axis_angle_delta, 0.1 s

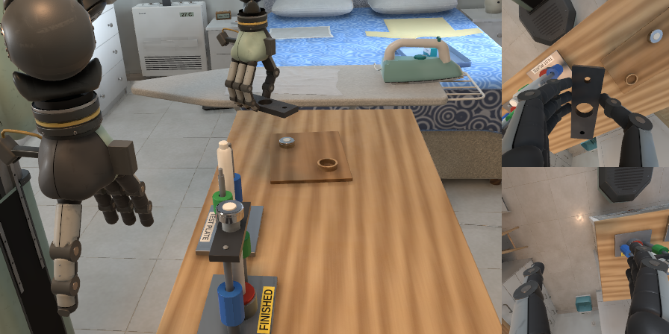R 433 -440 1161, 0 0 -100, 0 100 0, 126, tips 0 -75 145, 23 74 147, 0 74 147, -23 74 147. L 489 165 1110, 0 0 -100, 54 84 0, 38, tips 0 29 144, 23 -27 146, 0 -27 146, -23 -27 146. Base. Camera 699 -846 1494, -20 86 -47, 98 19 -6

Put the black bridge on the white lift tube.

right position: 0.0 0.0 0.0; index: 0.0 0.0 0.0; middle: 0.0 0.0 0.0; ring: 0.0 0.0 0.0
left position: -0.6 -2.0 1.0; rotation: 0.01 0.03 -1.00 9.2; gripper: 2.3; thumb: 0.0 -2.5 -0.9; index: 0.0 1.4 -0.4; middle: 0.0 1.4 -0.4; ring: 0.0 1.4 -0.4
base: 0.0 0.0 0.0
